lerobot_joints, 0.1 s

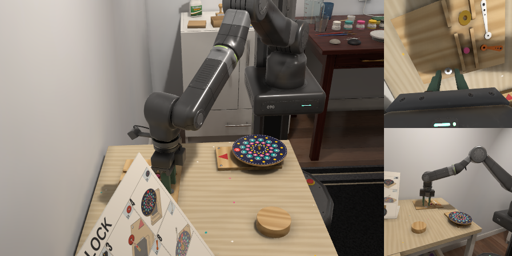R joints 31 68 45 -1 67 74, 618 -432 33, 0 0 -100, -96 26 0, 32. Torso joints 461. Camera 1432 -363 686, -86 -1 -51, 1 100 -3
{"j1.pos": 31.4, "j2.pos": 68.2, "j3.pos": 44.8, "j4.pos": -0.7, "j5.pos": 66.7, "j6.pos": 74.1, "grip.pos": 29, "t1.pos": 461.3}

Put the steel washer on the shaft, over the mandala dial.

{"j1.pos": 31.4, "j2.pos": 69.1, "j3.pos": 44.9, "j4.pos": -0.7, "j5.pos": 65.7, "j6.pos": 73.9, "grip.pos": 29, "t1.pos": 461.4}
